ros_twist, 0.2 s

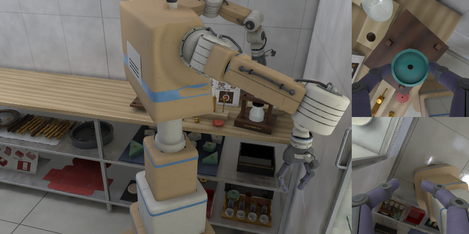R 262 -421 175, -4 -11 -99, -98 21 2, 33, tips 0 -25 146, 0 25 146. L 546 189 245, 26 -2 -97, -8 -100 0, 53, tips 0 35 146, 0 -35 146. Base. Camera -333 -978 838, 30 82 -49, 94 -35 0

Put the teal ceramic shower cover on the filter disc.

right_twist: {linear: {x: 0.000, y: 0.000, z: 0.000}, angular: {x: 0.00, y: 0.00, z: 0.00}}
right_gripper: {position: 0.033}
right_thumb: {thumb_x: 0.000, thumb_y: 0.000, thumb_z: 0.000}
right_index: {index_x: 0.000, index_y: 0.000, index_z: 0.000}
left_twist: {linear: {x: 0.002, y: -0.004, z: -0.022}, angular: {x: 0.00, y: 0.00, z: 0.00}}
left_gripper: {position: 0.039}
left_thumb: {thumb_x: 0.000, thumb_y: 0.000, thumb_z: 0.000}
left_index: {index_x: 0.000, index_y: 0.000, index_z: 0.000}
cmd_vel: {linear: {x: 0.000, y: 0.000}, angular: {z: 0.00}}
